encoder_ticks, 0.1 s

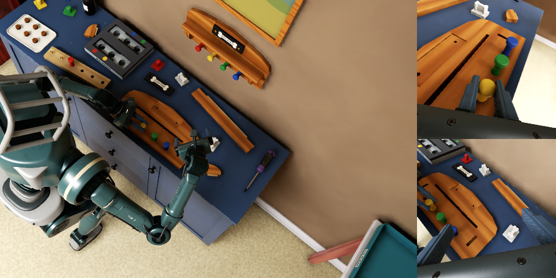R joints 14 57 25 115 -90 90 -41, 437 -364 226, 59 50 -64, 78 -55 29, 110. L joints 44 13 -65 109 -140 59 11, 400 -153 61, 29 -76 -58, -93 -36 2, 24. Torso joints 331. Base. Camera -142 -619 1671, 39 13 -91, 62 -77 16
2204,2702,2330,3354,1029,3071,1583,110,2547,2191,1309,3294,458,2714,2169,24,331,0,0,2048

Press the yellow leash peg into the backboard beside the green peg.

2204,2702,2329,3353,1029,3070,1582,110,2544,2191,1306,3289,456,2711,2167,0,331,0,0,2048
